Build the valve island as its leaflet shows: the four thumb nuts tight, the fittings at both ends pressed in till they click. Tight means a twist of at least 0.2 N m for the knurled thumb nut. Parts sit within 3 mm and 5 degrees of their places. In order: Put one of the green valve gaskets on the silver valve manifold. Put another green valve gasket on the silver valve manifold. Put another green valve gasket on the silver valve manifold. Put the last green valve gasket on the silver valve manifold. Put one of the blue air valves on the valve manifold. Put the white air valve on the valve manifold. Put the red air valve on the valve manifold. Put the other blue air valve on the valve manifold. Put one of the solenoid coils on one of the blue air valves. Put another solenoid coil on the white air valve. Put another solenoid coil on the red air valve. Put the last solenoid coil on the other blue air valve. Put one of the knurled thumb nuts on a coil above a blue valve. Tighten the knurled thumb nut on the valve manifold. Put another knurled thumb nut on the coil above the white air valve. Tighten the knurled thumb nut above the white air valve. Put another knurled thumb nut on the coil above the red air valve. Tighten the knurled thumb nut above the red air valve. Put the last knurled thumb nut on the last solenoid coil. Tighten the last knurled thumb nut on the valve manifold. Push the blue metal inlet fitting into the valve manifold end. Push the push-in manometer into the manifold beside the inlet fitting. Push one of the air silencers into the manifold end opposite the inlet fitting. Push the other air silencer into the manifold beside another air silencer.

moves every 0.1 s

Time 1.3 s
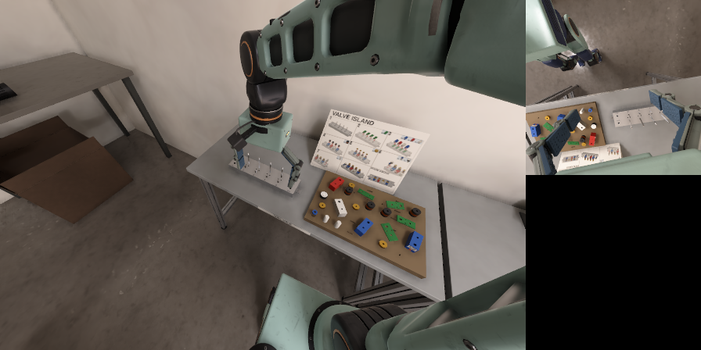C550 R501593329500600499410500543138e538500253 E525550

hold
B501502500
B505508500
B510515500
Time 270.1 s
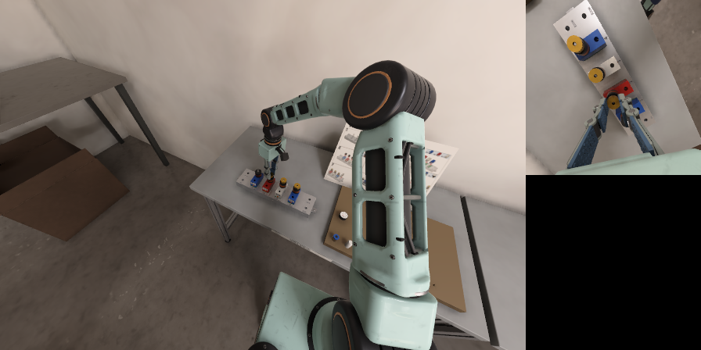C550 R509650380500600499430499429024e546534315 E524550

R500500501500556499500
R500500501500555499500
R500500501501554500500
R500500500501555499500
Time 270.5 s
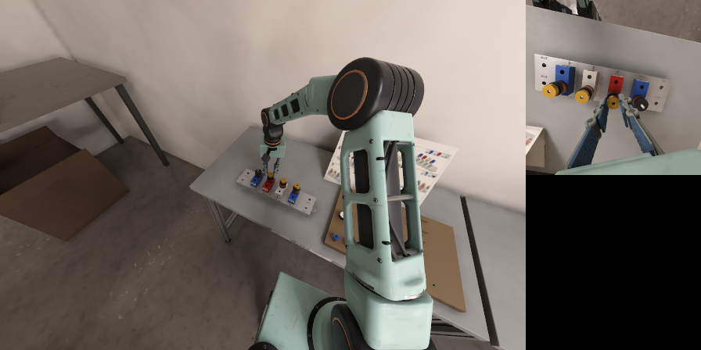C550 R509650380500600499401500514024e539531314 E524550

R500500500500556499500
R500500500500556499500
R501500500500555499500e486498496
R501500500500554499500
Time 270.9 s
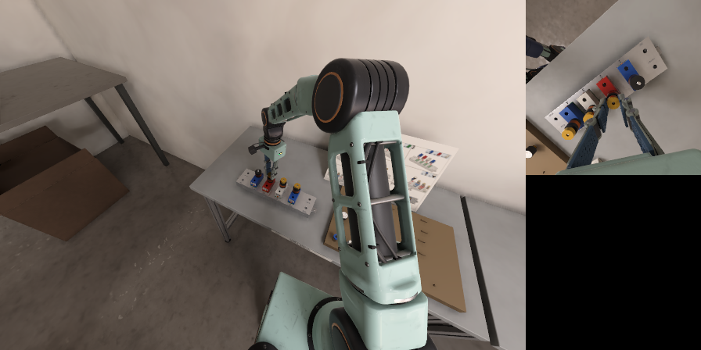C550 R509650380500600499445501583024e532530312 E524550

R501500500500555499500
R501500500500555499500
R501500500500556499500
R501500500500556499500
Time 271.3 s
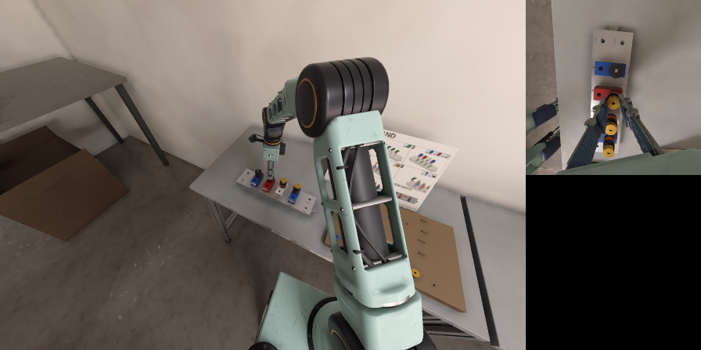C550 R509650380500600499514501599024e525530310 E524550

R501500499500555499500
R501500499500553499500
R501500499500541499500
R500499499500524499514
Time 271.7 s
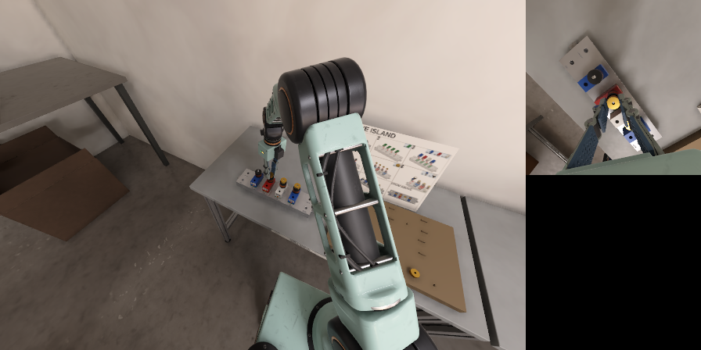C550 R509650380500600500580500560024e518530308 E524550

R500499499500505499510
R500499499500486499500
R500500500500466500500
R500501500500452500500
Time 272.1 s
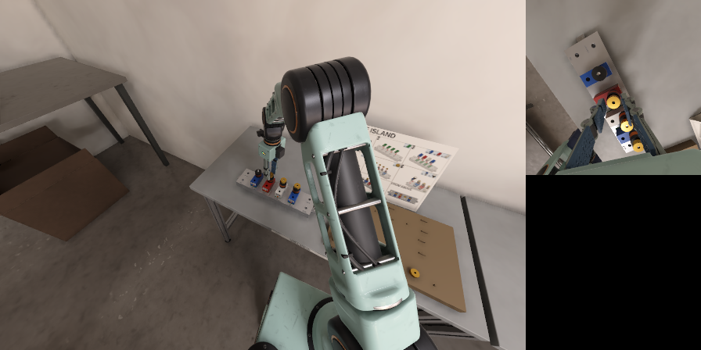C550 R509650380500600500558500581035e519530308 E524550

R500500500500446500500
R500500500499444500500e520500505
R500500501499445500500
R500500501500446500500
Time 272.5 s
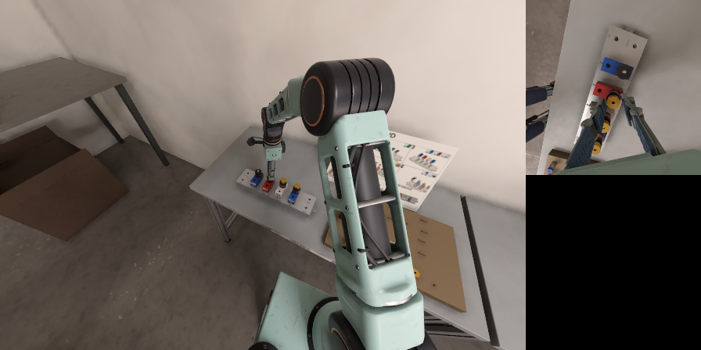C550 R508650380501600499479501598035e526530310 E524550

R500500500500445500500
R500500499500445500500
R500500500499446500500
R500500500499445500500
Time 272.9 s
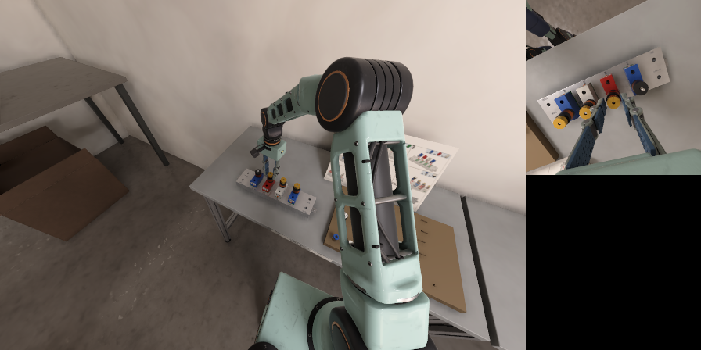C550 R509650380501600499414501551035e533530312 E524550

R500500500500445501500
R500500500500445501500
R500500500500445500500e519506506
R500500500500446500500
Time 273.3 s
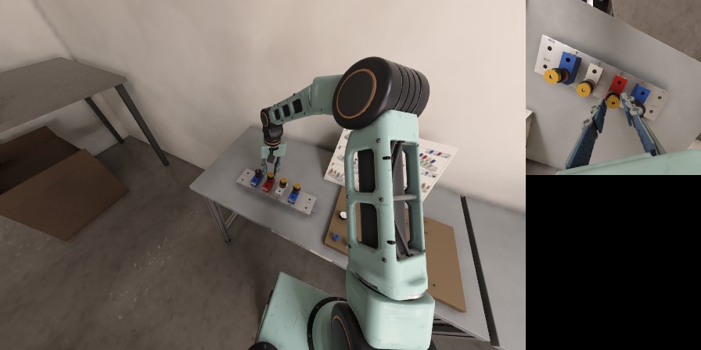C550 R508650380500600500404500471035e541532314 E524550

R501500500499445500500
R500500500499445500500
R500501501500446500500
R500500500500445500500
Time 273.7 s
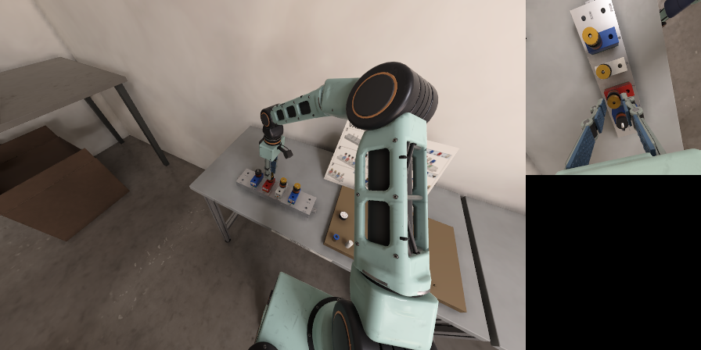C550 R509650380500600499456500410035e548534316 E524550

R500500499500445500500
R500500500500445500500
R500501500500445500500
R500500501500445500500e517512506
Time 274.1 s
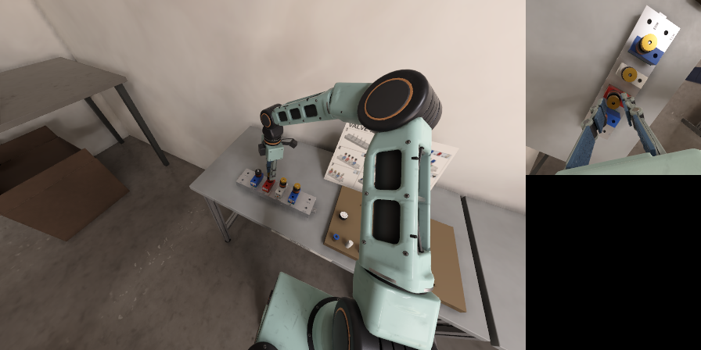C550 R509650380500600499537499407035e554538318 E524550

R500500500500446500500
R500500500500446500500
R500501500500445500500
R500500500500445500500
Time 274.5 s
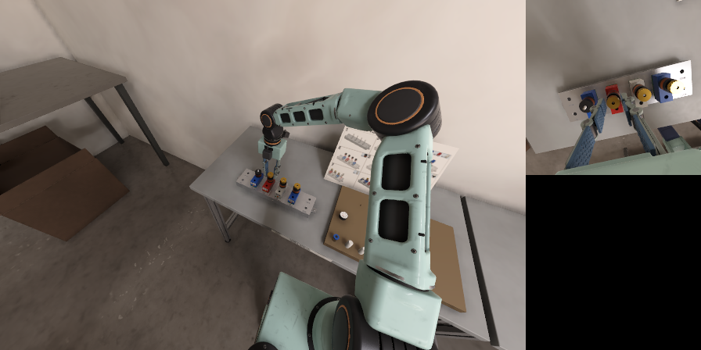C550 R509650380500600500593500465035e561543320 E524550

R500500500500445500500
R501500500500446500500e513515505
R500501500500445500500
R501501500500449500500
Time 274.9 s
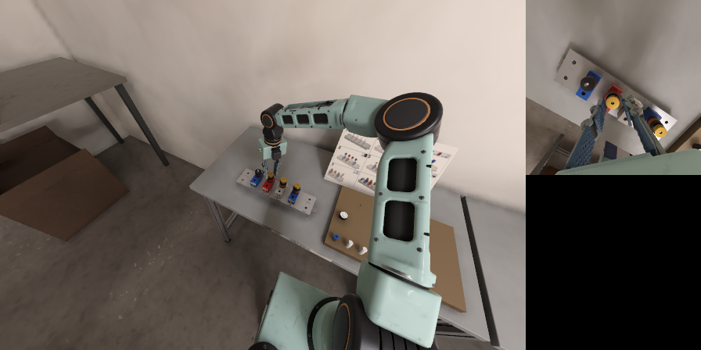C550 R508650380500600500590500544035e566549321 E524550

R500500500500469500500
R500500500500489500500
hold
R500500500500500500482
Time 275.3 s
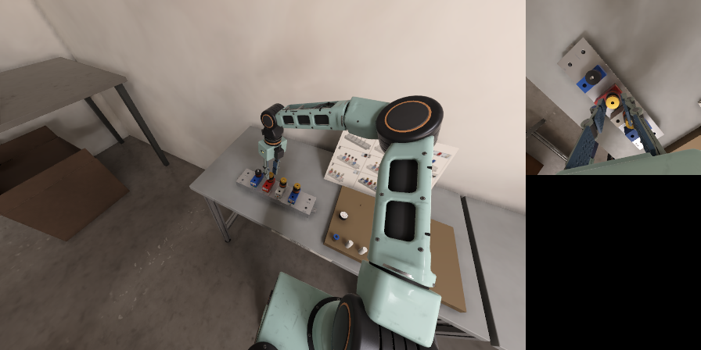C550 R509650380500600500580500560035e568550322 E524550

hold
hold
hold
hold
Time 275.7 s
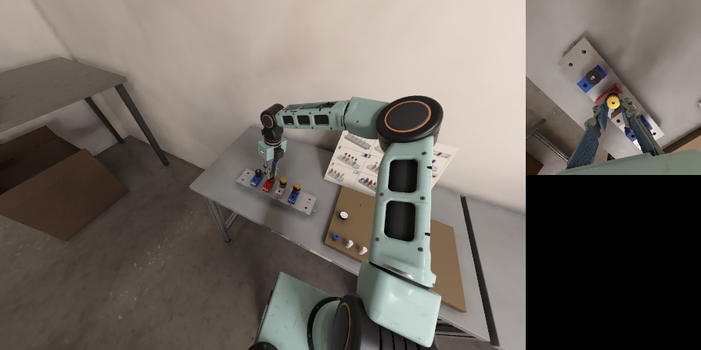C550 R509650380500600500580500560024e568550322 E524550

hold
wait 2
R501500501500523500500
R501500501500546500500
R501500501500556499500e490489497
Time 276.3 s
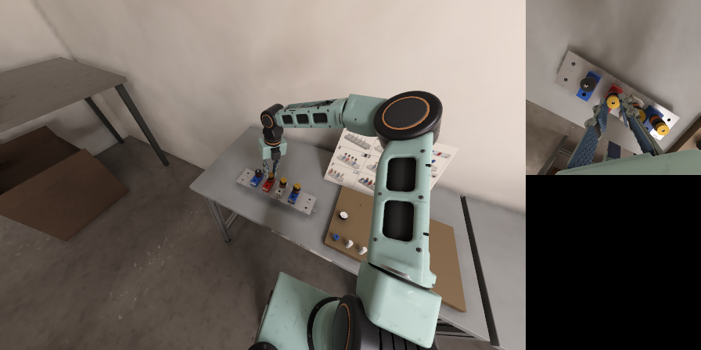C550 R508650380500600499598500521024e566548321 E524550

R501500501500556499500
R501499501500555500500
R501499501500556500500
R501499501500555499500
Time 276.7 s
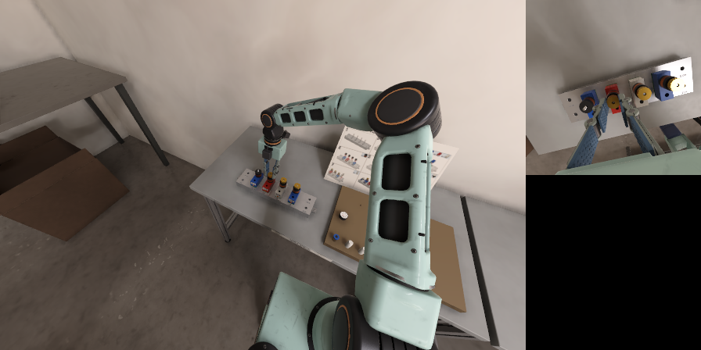C550 R508650380500600499587500451024e561543320 E524550

R501499501500556499500
R501499501500556499500
R501499500500556499500e486490496
R501499500500556499500
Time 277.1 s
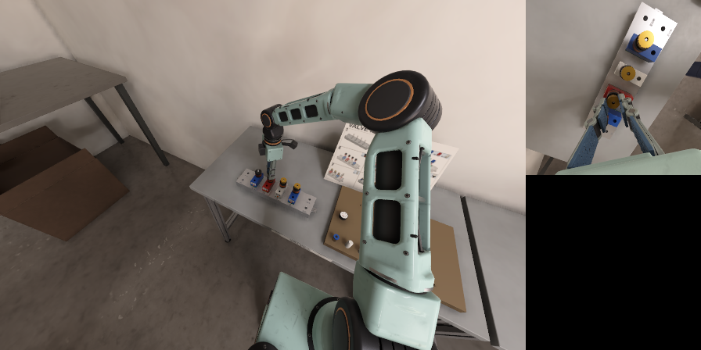C550 R508650380500600499522499402024e555538318 E524550

R501499500500555499500
R501499500500555499500
R501499500500555499500
R501499500500555499500
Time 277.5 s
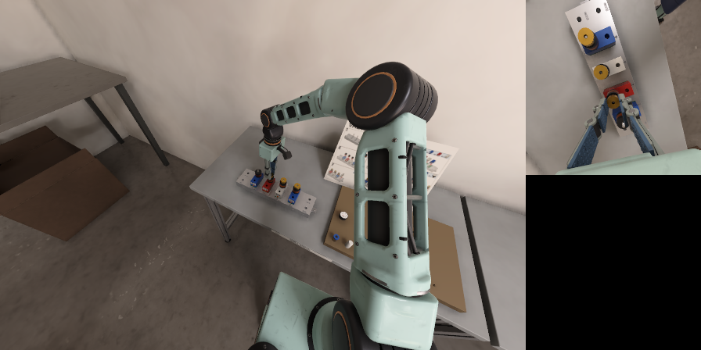C550 R508650380500600499436499423024e548534316 E524550

R501499500500555499500
R501499500500555500500
R501499500500554500500
R500499500500556500500
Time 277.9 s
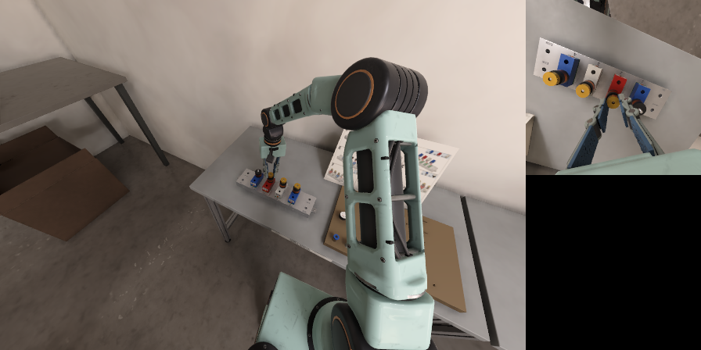C550 R509650380500600499400500495024e540532314 E524550

R500499499500555499500e486496496
R500499499500555499500
R500499499500555500500
R500499499500554500500
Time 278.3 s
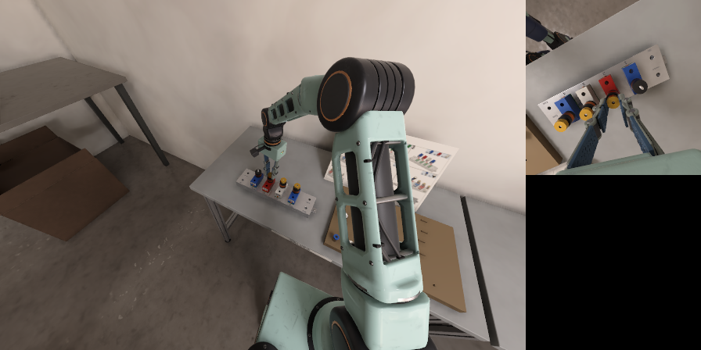C550 R509650380500600499429501571024e534530312 E524550

R500499500500554500500
R500499500500556500500
R500499500500555499500
R500499500500555499500
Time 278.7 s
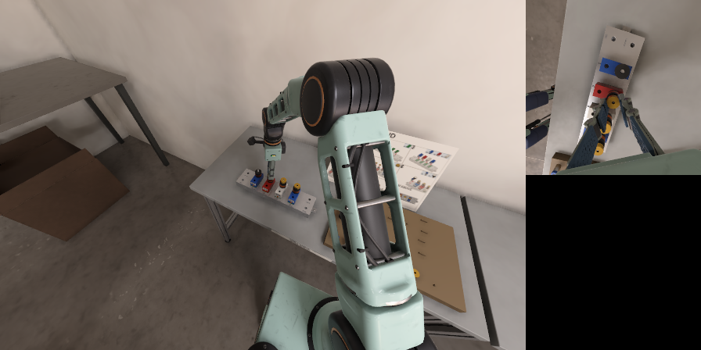C550 R509650380500600499505501600025e526530310 E524550

R500499500500554499500
R500499500500554500500
R500499500500553500500
R500499500500541499500
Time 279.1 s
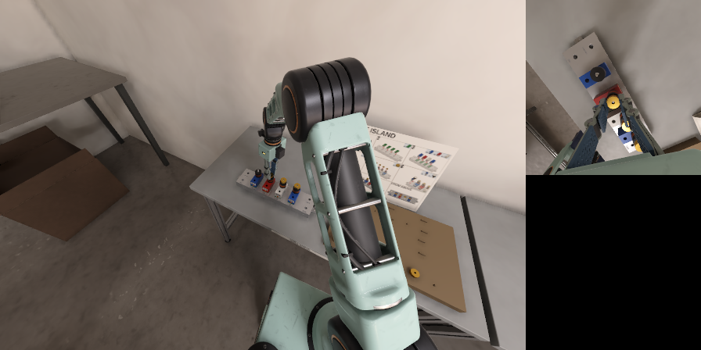C550 R509650380500600499574501567024e519530309 E524550

R500499500500525499515
R500499500500504500509
R500499500500485500500
R500501499500466500500
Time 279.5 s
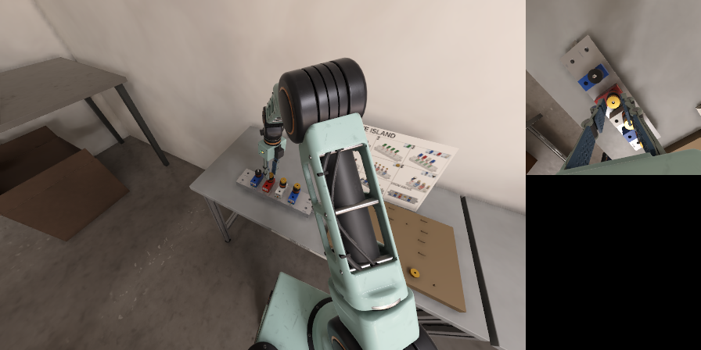C550 R509650380500600499572500569034e518530308 E524550

R500501500500452500500
R500500500500445500500e519499504
R500499500500445500500
R501500500500445500500
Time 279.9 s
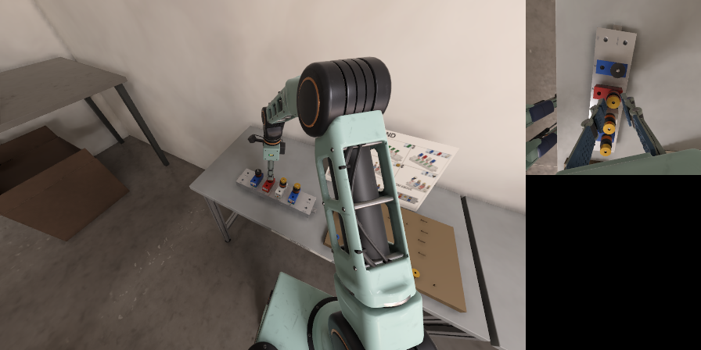C550 R509650380501600499498501600034e525530310 E524550

R500500500500445500500
R500500500500445500500
R500500500500445500500
R500500500499446500500
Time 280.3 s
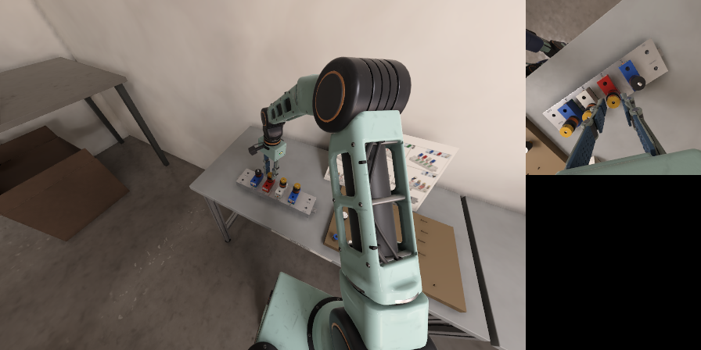C550 R509650380501600500426501567034e532530311 E524550

R500500500499445500500
R500500500500444500500
R500500500500445500500e520504505
R500500500499445500500
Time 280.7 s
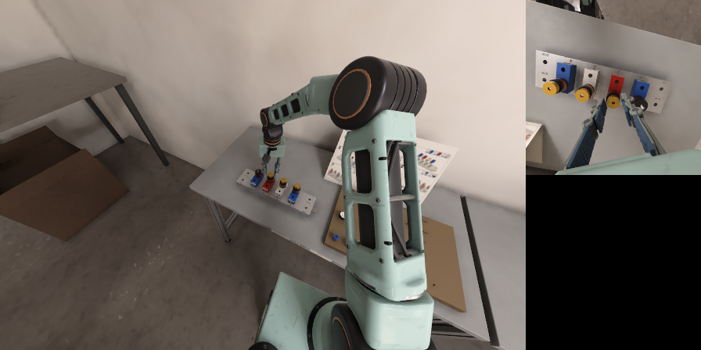C550 R509650380501600500401501489034e539531313 E524550

R501501501499444500500
R500500500500445500500
R500500500500444500500
R500500500500446500500
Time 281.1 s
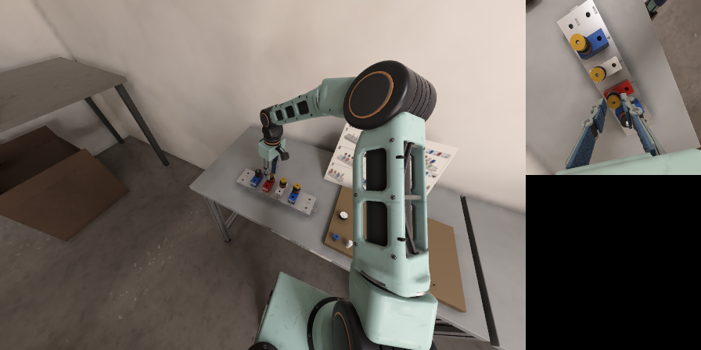C550 R509650380501600500441500419034e546534315 E524550

R500500500499445500500
R500500499499444500500
R500500500500444500500
R500501500500445500500e518511505
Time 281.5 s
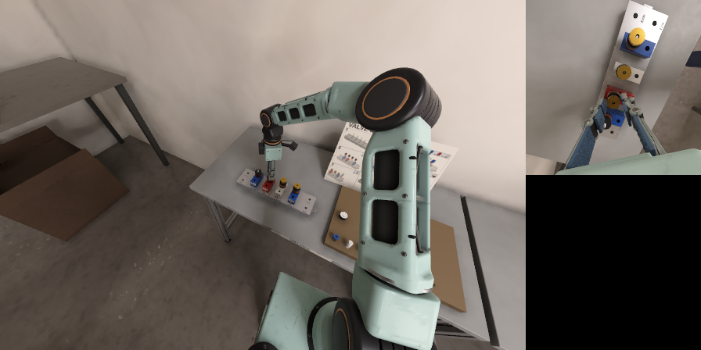C550 R509650380501600499509499400034e553537317 E524550

R500501500500445500500
R501500501500446500500
R500500500500444500500
R500500500499445500500
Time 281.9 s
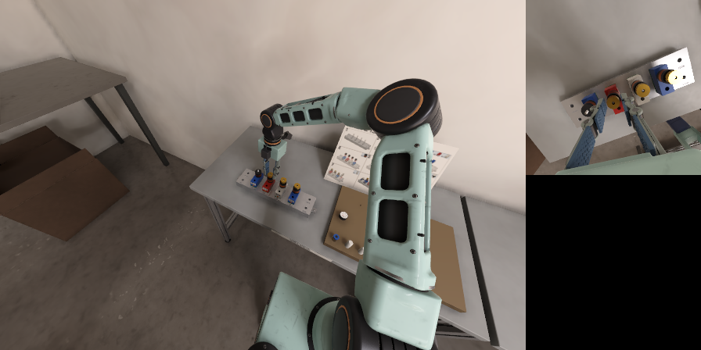C550 R509650380500600500586499449034e560542319 E524550

R500500500499448500500
R500500500500468500500
R500500500500489500500
hold
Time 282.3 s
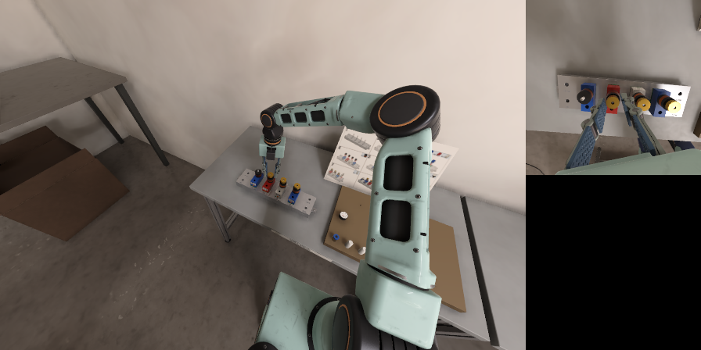C550 R509650380501600499599499486034e563545320 E524550

R500500500500500500480
hold
R500500500
hold
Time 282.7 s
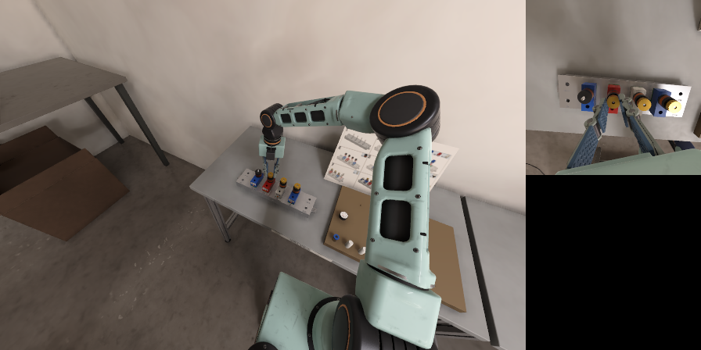C550 R509650380500600499599499486025e563545320 E524550

hold
hold
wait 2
R501500500500523500500e498497499
R501500500500545500500
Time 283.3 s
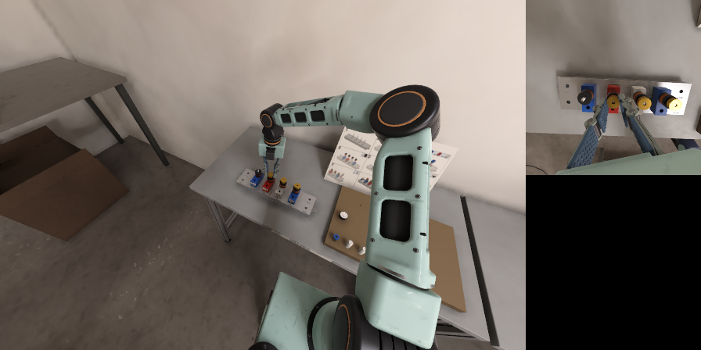C550 R508650380500600499596499474024e562545320 E524550

R501500500500554500500
R501500500500554500500
R500500500500554500500
R500500500500554499500
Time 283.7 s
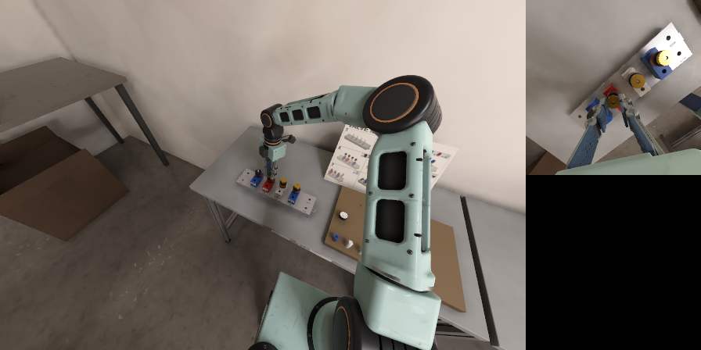C550 R509650380500600499548499412024e557540318 E524550

R500500500500554499500
R500500500500554499500e486492496
R500500500500553500500
R500500500500553500500
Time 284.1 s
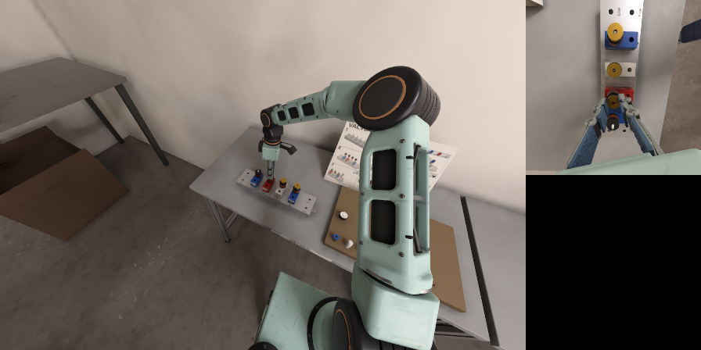C550 R509650380500600499470499405024e551536317 E524550

R500500500500554499500
R500500500500553499500
R500500500500553500500
R500500500500554500500
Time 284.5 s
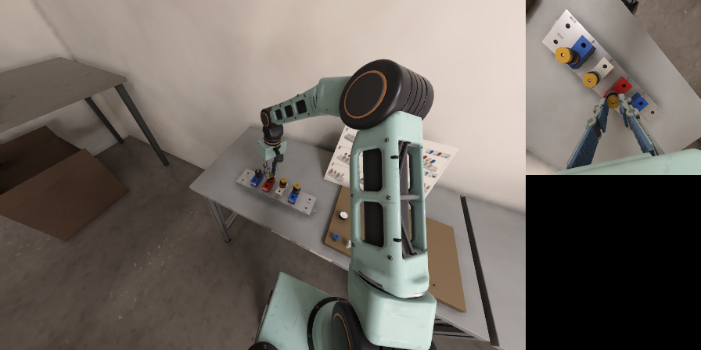C550 R509650380500600499410500456024e543533315 E524550

R500500500500554499500
R500500500500553499500
R500500500500553499500
R500500500501553499500
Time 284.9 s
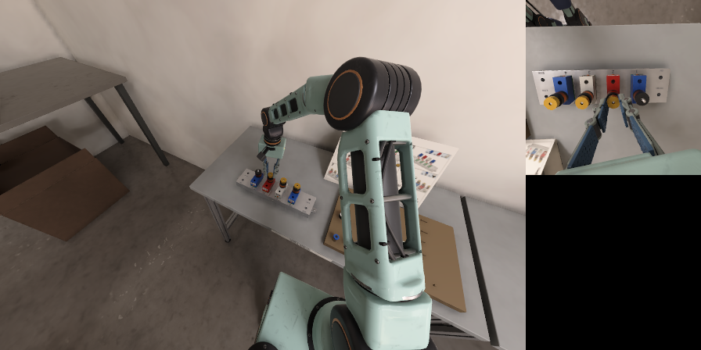C550 R509650380500600499406500534024e536531313 E524550

R500500500501553499500e487497496
R500500500500554500500
R501500500500553500500
R500500500500554500500
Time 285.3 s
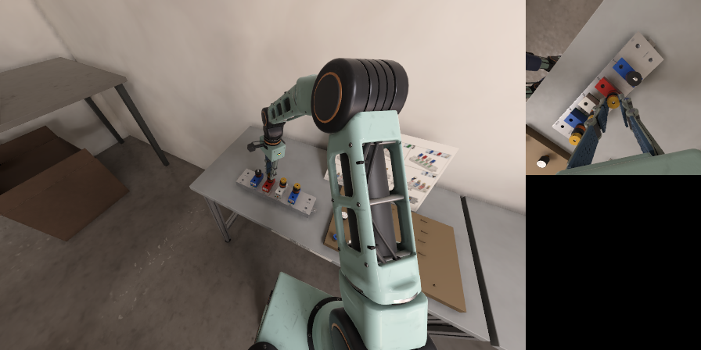C550 R508650380500600499459501591024e530530311 E524550

R500500500500554499500
R500500500500550499500
R500500500500533500500
R500500500500512500500
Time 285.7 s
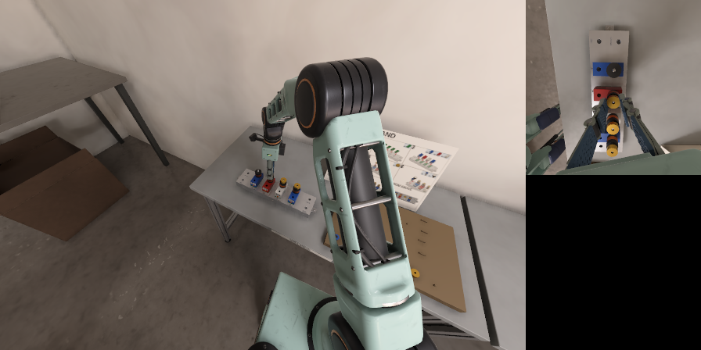C550 R509650380500600499523501597026e524530310 E524550

hold
hold
R500500500500501500514
R500500500500501500510
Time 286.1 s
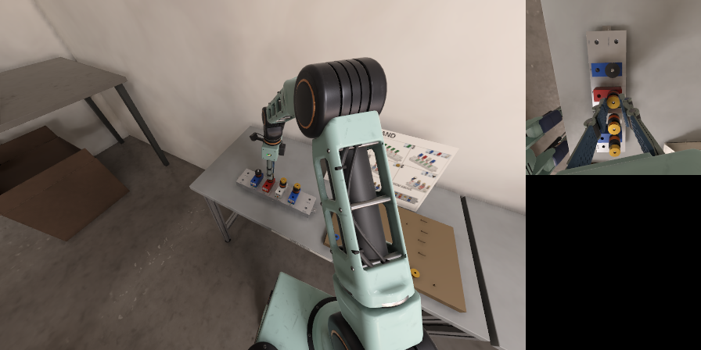C550 R509650380500600499526501597028e524530310 E524550

hold
hold
hold
hold
R502491498500498500500
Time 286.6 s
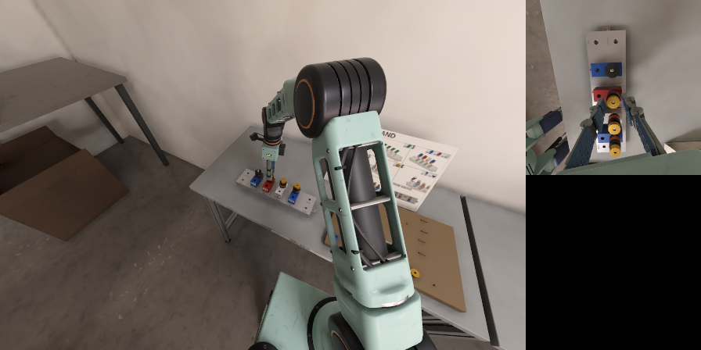C550 R509650380500600499526501596036e524530310 E524550

R506483495500496500500
R516483487501492500500
R527489479501486500500
R534495474500483500500
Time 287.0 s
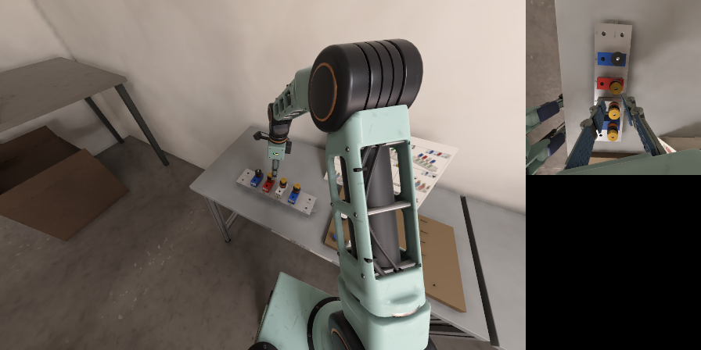C550 R515644374500600500514500599036e529523304 E524550

R535498474499482500500
R535500473499481499500
R535500473500481499500
R535500472500482500500
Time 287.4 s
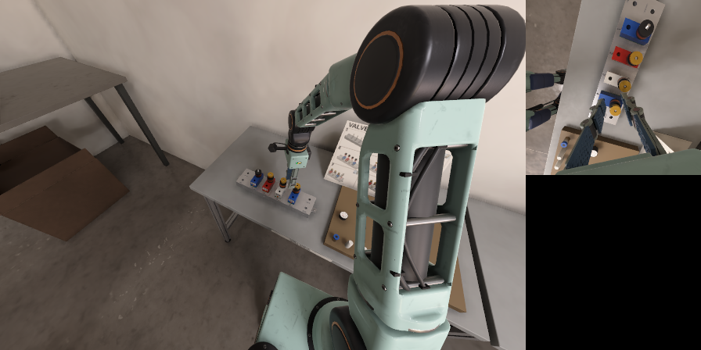C550 R530644363501600501486500599036e537516296 E524550

R535500473499482500500
R535500473499481500500
R534500473499482500500
R535500472500482499500
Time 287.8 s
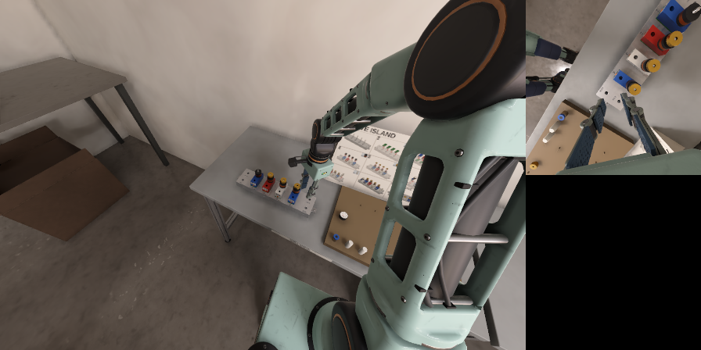C550 R545644351500600500459500591036e546511289 E524550

R535500473500481499500
R535500473499481500500
R535501473499481500500
R534501473499482499500
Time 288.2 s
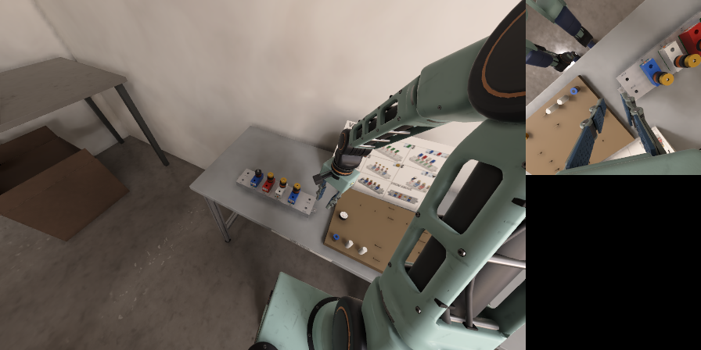C550 R560644339500600501435499576036e552508281 E524550

R535500472500482499500
R535500472500482500500
R536500472499481500500
R535500473499481499500
